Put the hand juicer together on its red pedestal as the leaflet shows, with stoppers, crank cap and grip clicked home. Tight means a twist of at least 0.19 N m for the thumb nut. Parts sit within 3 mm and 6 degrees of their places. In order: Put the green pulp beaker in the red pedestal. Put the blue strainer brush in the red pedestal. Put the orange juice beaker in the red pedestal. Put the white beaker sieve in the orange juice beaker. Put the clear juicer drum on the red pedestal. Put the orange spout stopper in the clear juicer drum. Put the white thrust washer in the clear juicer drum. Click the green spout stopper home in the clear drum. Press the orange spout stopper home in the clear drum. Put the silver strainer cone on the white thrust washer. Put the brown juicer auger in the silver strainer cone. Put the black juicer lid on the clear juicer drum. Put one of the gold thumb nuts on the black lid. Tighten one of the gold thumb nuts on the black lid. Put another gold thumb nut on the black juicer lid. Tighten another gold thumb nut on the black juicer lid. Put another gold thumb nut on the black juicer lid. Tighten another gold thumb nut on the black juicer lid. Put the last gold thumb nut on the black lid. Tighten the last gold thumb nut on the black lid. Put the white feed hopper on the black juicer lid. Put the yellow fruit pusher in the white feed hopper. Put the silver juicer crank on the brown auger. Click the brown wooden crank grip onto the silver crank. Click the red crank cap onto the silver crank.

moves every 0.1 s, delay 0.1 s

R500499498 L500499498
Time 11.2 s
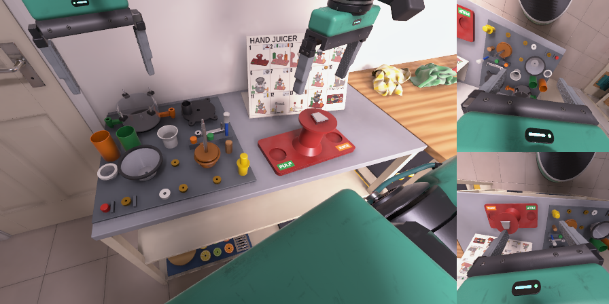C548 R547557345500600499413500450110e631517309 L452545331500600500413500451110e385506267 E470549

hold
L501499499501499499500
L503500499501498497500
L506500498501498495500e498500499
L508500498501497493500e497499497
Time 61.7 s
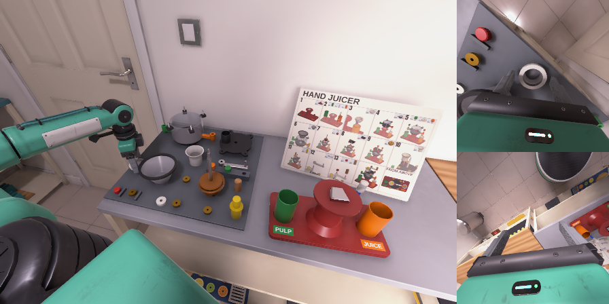C540 R623550231499600499420500560110e621513140 L415633393501600501473499596076e363568316 E536540

hold
hold
L500499499500500500473
hold
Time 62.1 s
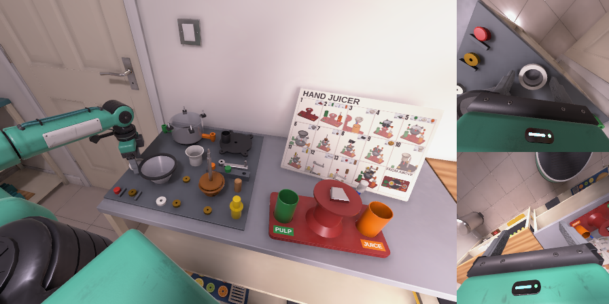C540 R623550231499600499420500560110e621513140 L416634393501600501473499596064e363568316 E536540

hold
hold
L500493499
L500482498e500504499
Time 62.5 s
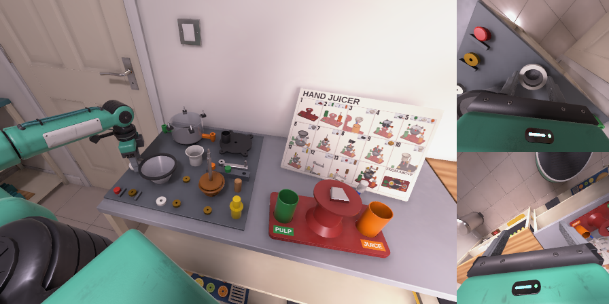C540 R623550231499600499420500560110e621513140 L416634393501600501473499596058e363567316 E536540

L500468498e499506497
L501454499
L512450499
L530457498
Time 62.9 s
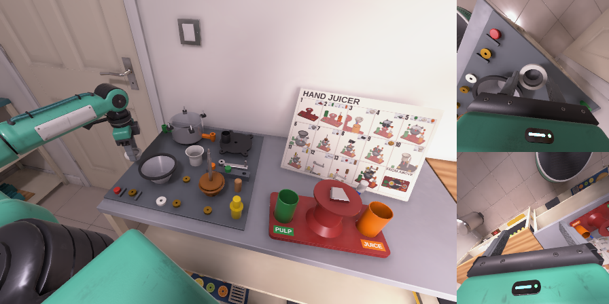C540 R623550231499600499420500560110e621513140 L416618393502600501473499596058e363569315 E536540

L547469498500499501500
L556483497500497500500
L561490497500496500500
L562493497500496500500
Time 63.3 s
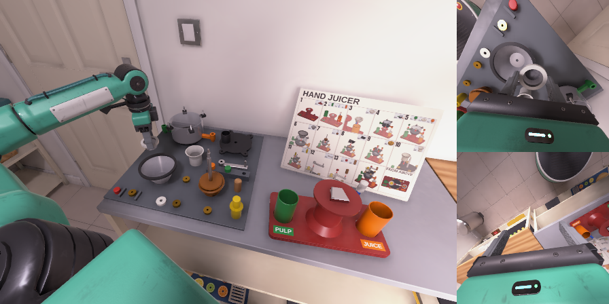C540 R623550231499600499420500560110e621512140 L438606392501600501470499595058e368563325 E536540

L562493498500496499500
L562493498500496499500
L561492496500496500500e539477535
L562492495500496499500
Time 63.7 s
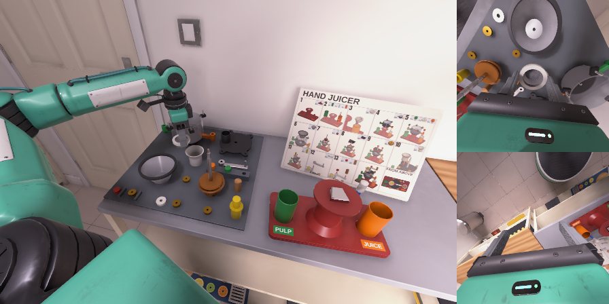C540 R623550231499600499420500560110e621513140 L469603390500600500463500593058e387552345 E536540

L561491494501496499500
L560493491500496500500
L561493489500496499500
L560493487500496499500e549484522
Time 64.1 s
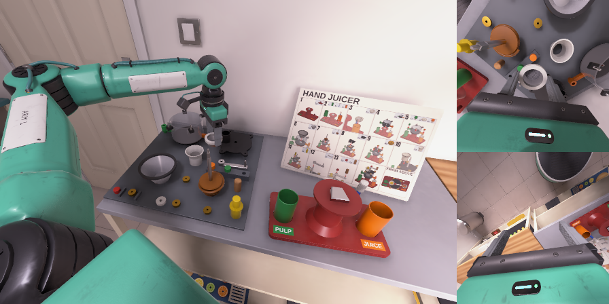C540 R623550231499600499420500560110e621512140 L496600386501600500458500591058e407545358 E536540

L559493483500496499500e552483519
L559492480500496499500e552487516
L557493478500496500500e552490513
L556493476500496500500e553490510
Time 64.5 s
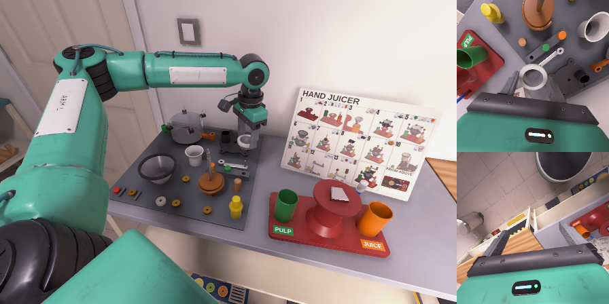C540 R623550231499600499420500560110e621513140 L522597378501600500452500588058e430538364 E536540

L556493474500496499500e554489506
L554493472500496499500e553488502
L553492469501496499500
L551492467500496499500
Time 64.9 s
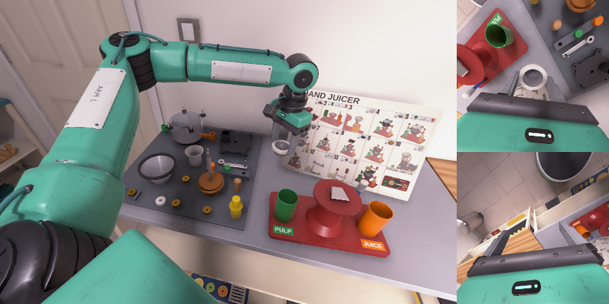C540 R623550231499600499420500560110e620513140 L544595367501600500447501585058e447534366 E536540

L551493465500496499500
L550494464500496499500e553492490
L550493463500496499500e555491486
L549492464500496499500e553495484
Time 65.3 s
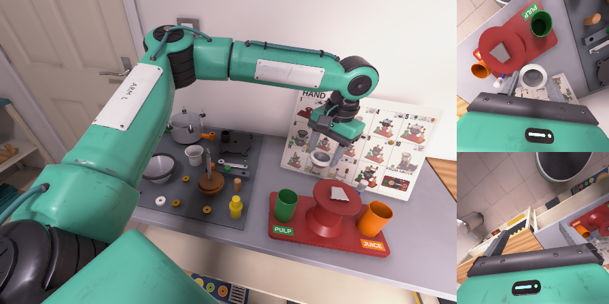C540 R623550231499600499420500560110e620513140 L567592350501600499442501581058e471531363 E536540

L549494464500496499500e553498481
L549494464500496499500e553499477
L546502466e550503476
L541517470500499499500
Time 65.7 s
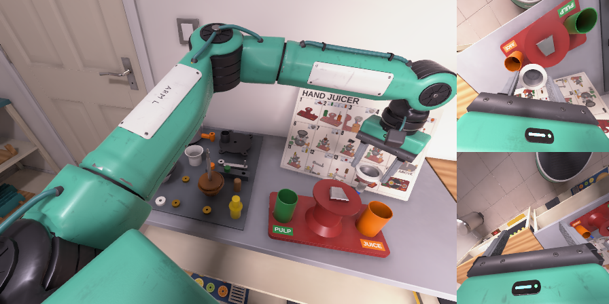C540 R622550231499600499420500560110e620513140 L589590334501600499437501578058e494529354 E536540

L529527478
L514531489
L503528497
L499519500
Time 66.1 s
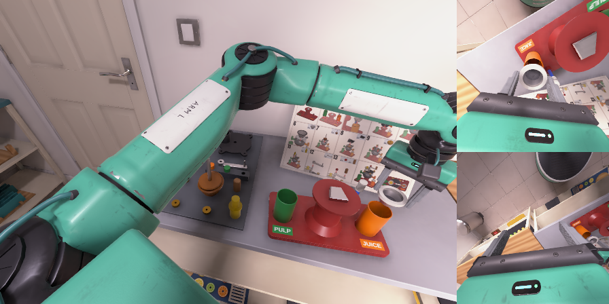C540 R622550231499600500420500560110e620512140 L600602326501600499436502577058e508535347 E536540

L498511500e503504499
L499506500
hold
hold
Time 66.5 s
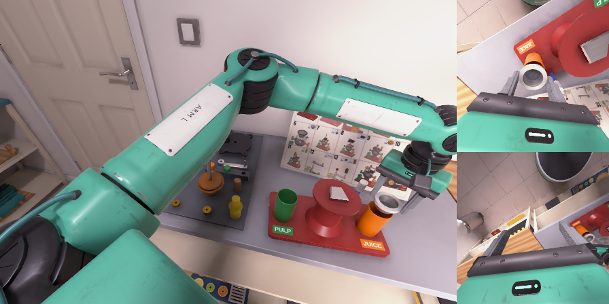C540 R622550231499600500420500560110e620512140 L600607326502600499436502577058e509538347 E536540

L498500500
hold
L498499500
hold
hold
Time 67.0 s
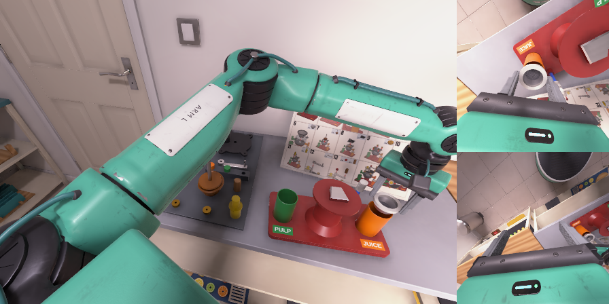C540 R622550231499600500420500560110e620512140 L600607326502600499436502577058e509538347 E536540

L497499500
hold
hold
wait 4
L499502500
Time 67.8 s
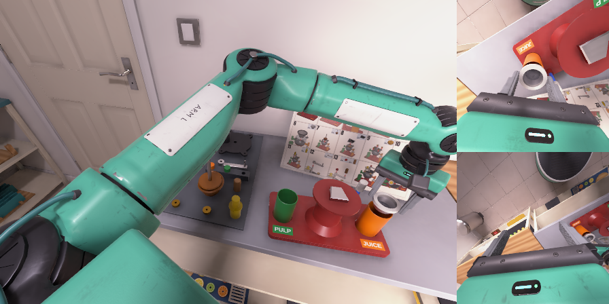C540 R622550231499600500420500560110e620512140 L600607326502600499436502577058e508538348 E536540

L499505500
L499507500
L499508500
L499508500
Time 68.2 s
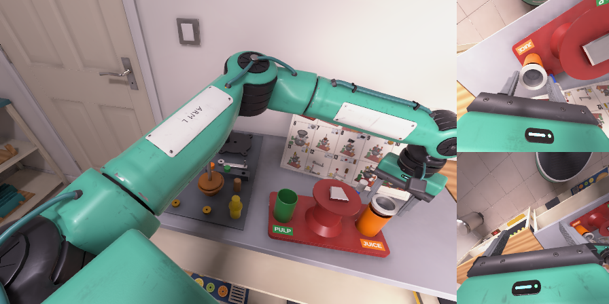C540 R622550231499600500420500560110e620512140 L600610326502600499436502577058e509539348 E536540

L498508500
L498507500
L499505500
L499502499
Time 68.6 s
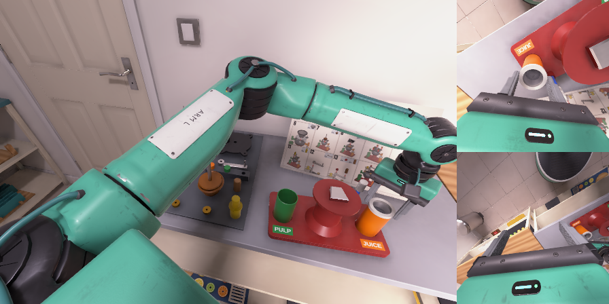C540 R622550231499600500420500560110e620512140 L600614326502600499436502577058e509542348 E536540

hold
hold
hold
L498499500500500500514
hold
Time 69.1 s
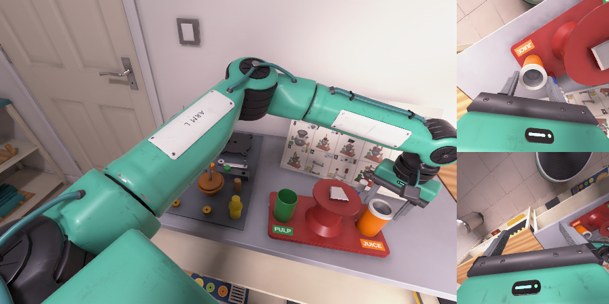C540 R622550231499600500420500560110e620512140 L600614326502600499436502577058e509542348 E536540

hold
L499499500
L499493500
L498483500
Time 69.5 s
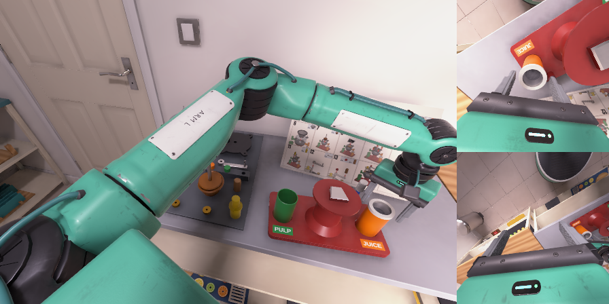C540 R622550231499600500420500560110e620512140 L600614326502600499436502577072e509542348 E536540

L492473505
L482465512501499500500e481479507
L470470521e471480513
L459483530500499500500e461491520
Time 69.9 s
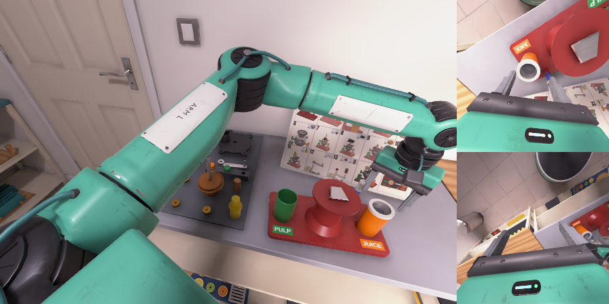C540 R622550231499600500420500560110e620512140 L596604329502600500436501577072e504536350 E536540

L453494536499498500500e454497522
L452498537e453499520
L452499535500499500500e453500517
L451499535500498500500e454500514
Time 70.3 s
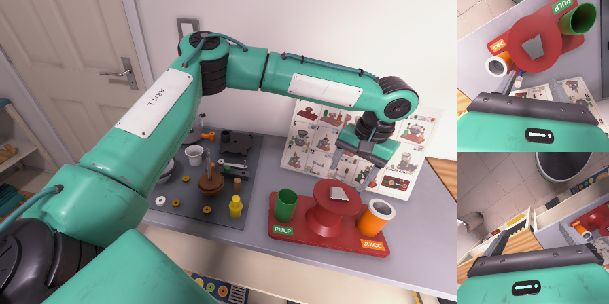C540 R622550231499600500420500560110e620512140 L578599344502600500435502576072e485533359 E536540

L451499535500498501500
L451499536
L451499537500499500500
L451499537500498500500e454505504
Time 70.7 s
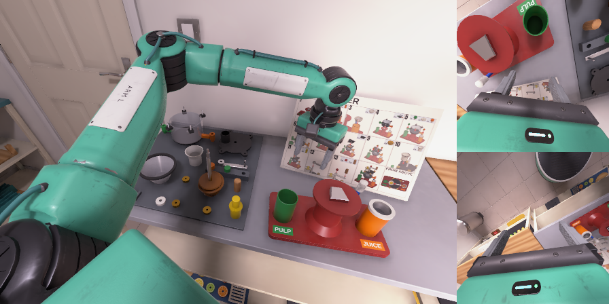C540 R623550231499600500420500560110e620513140 L557599360502600500433501574072e463534365 E536540

L451499536500498501500e457503501
L452499535500498501500e459504499
L452499535e460506497
L452499536500499500500e462507496
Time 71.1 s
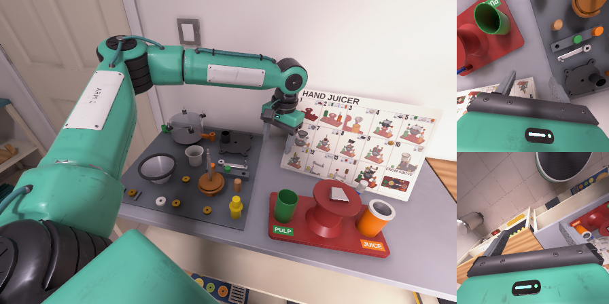C540 R623550231499600500420500560110e621513140 L536599377502600500431501572072e443536366 E536540

L452499536500498500500e465507495
L452499536e468507494
L453499535501499500500e472508494
L453499535501498501500e473508493
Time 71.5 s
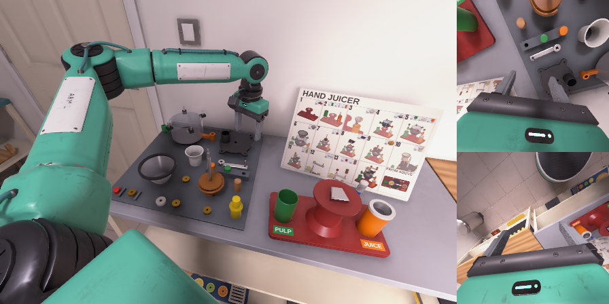C540 R623550231499600500420500560110e621513140 L513599396502600500429502571072e422540363 E536540

L452499536500498501500e477506493
L453499535500498500500e481506494
L452498536e482507494
L453498535e486506495
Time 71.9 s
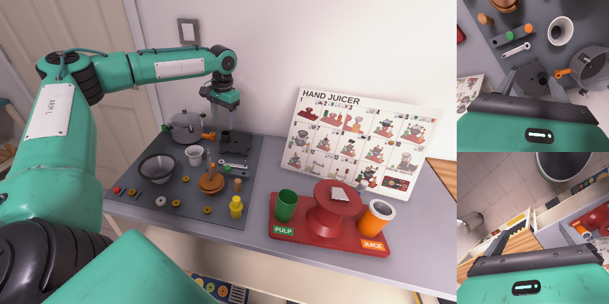C540 R623550231499600500420500560110e621513140 L495599410502600500428501569072e414542360 E536540

L454500534501498500500e490506497
L457503532e493506498
L465510526500499501500e498506500
L480518515500499501500e501506501
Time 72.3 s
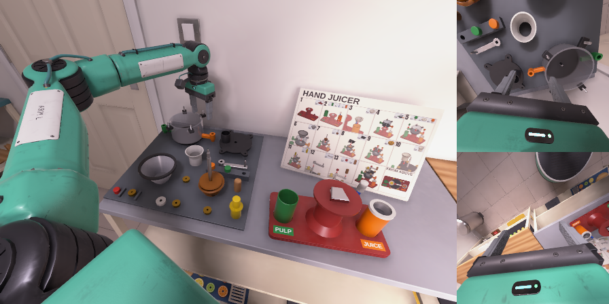C540 R623550231499600500420500560110e621513140 L475599426503600501426501567072e408545358 E536540

L492519506e501506501
L498515500e501505501
L500509499e502502501
L500505499
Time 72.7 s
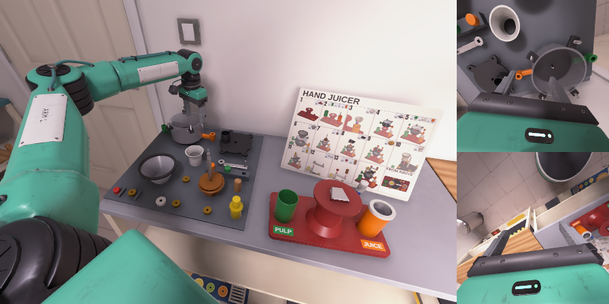C540 R623550231499600499420500560110e621513140 L469607431502600501426501567072e408547358 E536540

L500502499
hold
hold
hold
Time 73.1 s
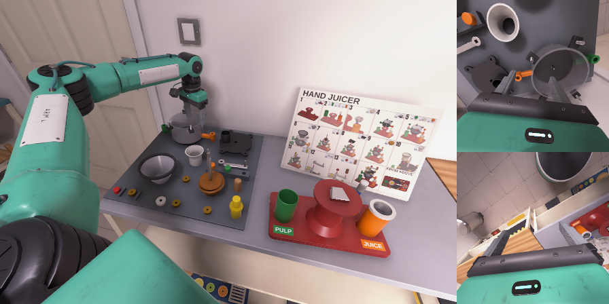C540 R623550231499600499420500560110e621513140 L469609431502600501426501567072e408548359 E536540

hold
hold
L501499498
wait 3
L501510499500500500460
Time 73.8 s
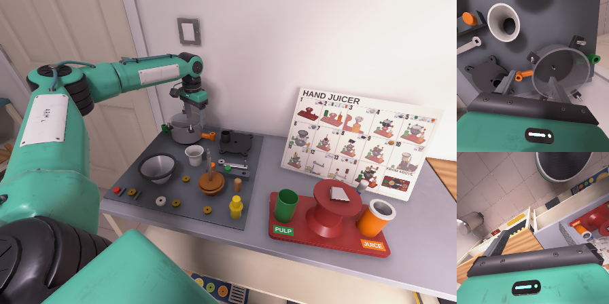C540 R623550231499600499420500560110e621513140 L469609431502600501426501567072e408548359 E536540

L501522499500500500460
L500527499500500500464
L500527499
L500521499
